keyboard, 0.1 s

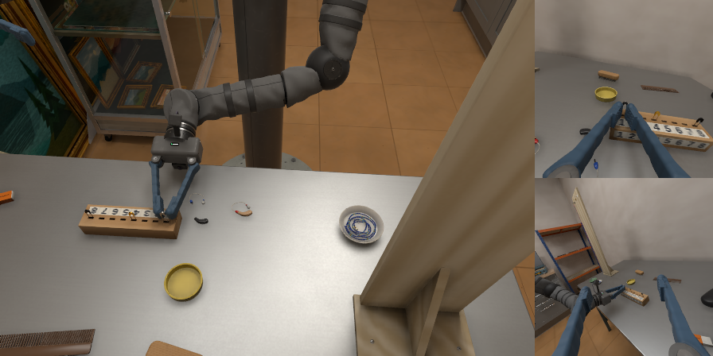R -515 376 596, 72 8 -69, -70 14 -70, 124. L -205 593 391, -7 22 -97, -100 0 7, 6. Camera 647, -1 78 62, 100 1 0

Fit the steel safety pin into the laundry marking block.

L> z15
